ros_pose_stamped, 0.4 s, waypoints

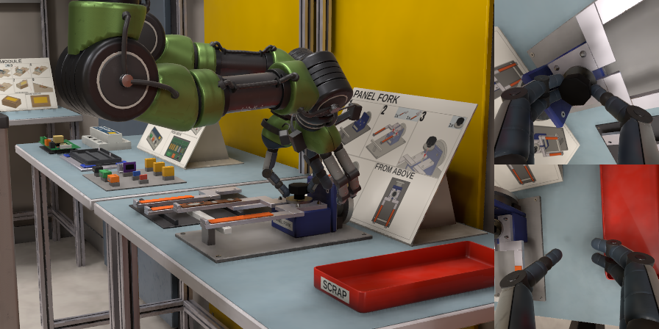R 483 -99 151, 45 13 -88, -3 -99 -17, 40, tips 0 -29 145, 12 28 147, -12 28 147. L 566 138 98, 20 -15 -97, -77 59 -25, 35, tips 0 27 145, 12 -25 146, -12 -25 146. Base. Camera -311 -1164 439, 50 85 -18, 86 -51 -1
right_pose: {position: {x: 0.4826, y: -0.0990, z: 0.1507}, orientation: {x: -0.970, y: 0.035, z: -0.228, w: 0.077}}
right_gripper: {position: 0.0399}
right_thumb: {thumb_x: 0.0000, thumb_y: -0.0289, thumb_z: 0.1454}
right_index: {index_x: 0.0115, index_y: 0.0281, index_z: 0.1467}
right_middle: {middle_x: -0.0115, middle_y: 0.0281, middle_z: 0.1467}
left_pose: {position: {x: 0.5660, y: 0.1376, z: 0.0981}, orientation: {x: -0.437, y: 0.891, z: -0.110, w: 0.057}}
left_gripper: {position: 0.0351}
left_thumb: {thumb_x: 0.0000, thumb_y: 0.0270, thumb_z: 0.1449}
left_index: {index_x: 0.0115, index_y: -0.0250, index_z: 0.1461}
left_middle: {middle_x: -0.0115, middle_y: -0.0254, middle_z: 0.1462}
base: {forward: 0.0000, left: 0.0000, turn_left: 0.000}

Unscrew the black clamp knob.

right_pose: {position: {x: 0.4834, y: -0.0994, z: 0.1503}, orientation: {x: -0.970, y: 0.030, z: -0.228, w: 0.078}}
right_gripper: {position: 0.0401}
right_thumb: {thumb_x: 0.0000, thumb_y: -0.0289, thumb_z: 0.1451}
right_index: {index_x: 0.0115, index_y: 0.0277, index_z: 0.1462}
right_middle: {middle_x: -0.0115, middle_y: 0.0277, middle_z: 0.1462}
left_pose: {position: {x: 0.5673, y: 0.1361, z: 0.0994}, orientation: {x: -0.820, y: 0.559, z: -0.070, w: 0.099}}
left_gripper: {position: 0.0205}
left_thumb: {thumb_x: 0.0000, thumb_y: -0.0019, thumb_z: 0.1333}
left_index: {index_x: 0.0115, index_y: -0.0039, index_z: 0.1393}
left_middle: {middle_x: -0.0115, middle_y: -0.0039, middle_z: 0.1393}
base: {forward: 0.0004, left: 0.0005, turn_left: 0.000}
